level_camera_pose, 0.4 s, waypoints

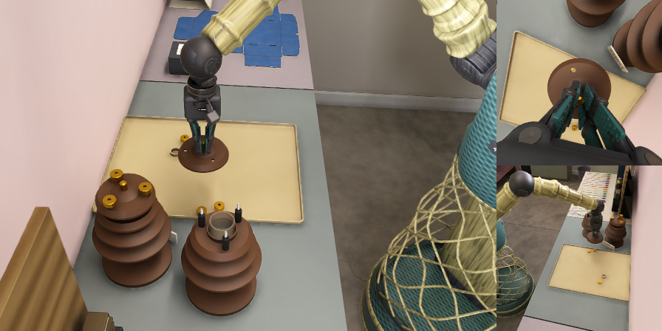R -74 734 852, 0 100 1, -100 0 -9, 9. Base. Camera 1765, 3 69 73, 100 -5 0
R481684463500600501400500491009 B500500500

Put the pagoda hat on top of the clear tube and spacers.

R488665432500600501401500514000
